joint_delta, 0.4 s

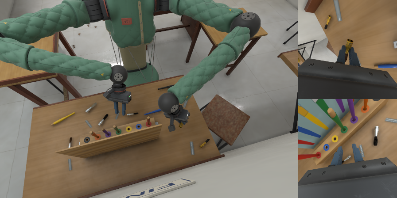R joints 114 46 -119 127 59 -78 -62, 722 -202 102, 56 -19 -81, -49 -86 -13, 30. L joints 103 26 -108 95 79 -94 28, 852 102 88, 22 40 -89, -58 -68 -45, 13. Torso joints 535. Base. Camera 1032 -122 807, -44 11 -89, 25 97 0

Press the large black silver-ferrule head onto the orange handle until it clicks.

R495576511454659517415500 L540455459526460459415487 B500500500
